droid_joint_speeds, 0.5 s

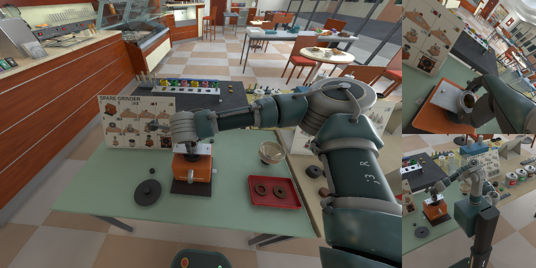R joints 101 15 -103 113 60 -87 108, 482 79 203, 0 0 -100, 99 -11 0, 48, tips 15 14 125, 24 77 126, 6 77 126, -10 41 56, -22 42 51. Torso joints 693. Base. Head 6 46. Camera 134 7 636, 69 7 -72, 10 -99 0

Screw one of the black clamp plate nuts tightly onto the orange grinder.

[0.06, 0.02, 0.08, 0.00, 0.09, -0.05, -0.06, 0.29, 0.000, -0.022, 0.000, 0.000, 0.020, 0.000, 0.000, 0.019, 0.000, 0.001, -0.001, 0.015, 0.001, -0.004, 0.013, 0.000, 0.000, 0.000, 0.000, 0.00, 0.00]
